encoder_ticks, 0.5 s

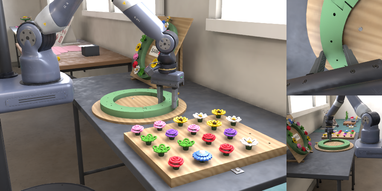R joints 39 54 80 3 46 108, 450 -306 36, 2 4 -100, -51 86 2, 45. Torso joints 482. Base. Camera -91 -1260 396, 40 87 -29, 90 -43 -2
2494,2661,2963,2085,2572,3276,45,482,0,0,2048

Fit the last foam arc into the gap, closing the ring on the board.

2483,2663,2966,2054,2565,3309,45,482,0,0,2048
